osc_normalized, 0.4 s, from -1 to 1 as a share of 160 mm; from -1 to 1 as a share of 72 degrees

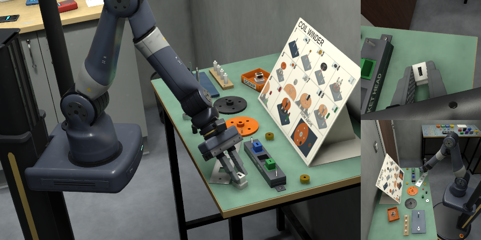R 505 -118 36, 51 -39 -77, -61 -79 0, 20. Base. Camera 694 -1389 968, -22 84 -50, 98 19 -10

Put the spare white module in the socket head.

[0.004, -0.002, 0.052, 0.000, 0.003, 0.001, 0.99, 0.000, 0.000, 0.000]
